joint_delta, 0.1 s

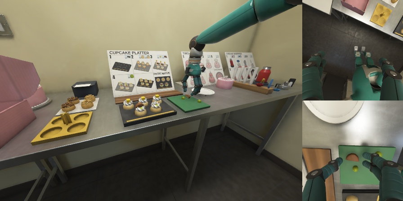R joints 81 87 -93 69 110 -67 -171, 463 -575 50, 0 0 -100, -97 23 0, 48, tips 0 -33 146, 12 32 147, -12 32 147. L joints 117 73 -60 101 -59 115 -26, 382 215 412, -1 -1 -100, 0 -100 1, 126, tips 0 75 145, 12 -74 147, -12 -74 147. Torso joints 470. Base. Head -39 24. Camera 179 -59 235, 71 -58 -41, -63 -77 0

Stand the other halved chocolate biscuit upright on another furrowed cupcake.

R491495502493506508494501t500500500i500500500m500500500
